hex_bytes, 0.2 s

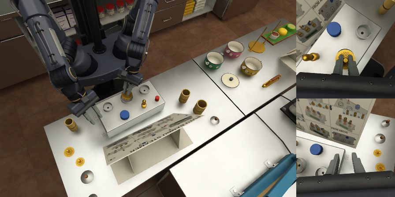R -181 721 317, 39 87 -31, -63 0 -78, 31. L -62 767 485, -20 91 -36, -88 0 48, 11. Base. Camera 918, 5 86 51, 100 -6 0

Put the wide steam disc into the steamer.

800800800800800800B877F0816860800800800FFF800800800
